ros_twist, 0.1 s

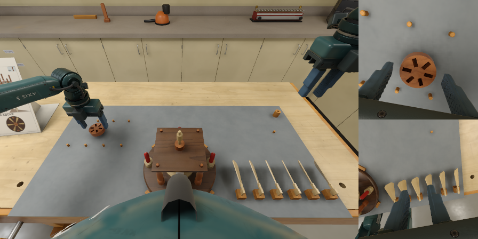R 420 -333 292, 0 1 -100, 0 -100 -1, 28. L 508 338 60, 0 1 -100, -1 -100 -1, 76. Base. Head 0 47. Camera 109 0 523, 68 0 -73, 0 -100 0

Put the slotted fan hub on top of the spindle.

right_twist: {linear: {x: 0.000, y: 0.000, z: 0.000}, angular: {x: 0.00, y: 0.00, z: 0.00}}
right_gripper: {position: 0.028}
left_twist: {linear: {x: -0.008, y: -0.001, z: -0.057}, angular: {x: 0.00, y: 0.00, z: 0.00}}
left_gripper: {position: 0.076}
cmd_vel: {linear: {x: 0.000, y: 0.000}, angular: {z: 0.00}}
head: {pan: 0.00, tilt: 0.00}
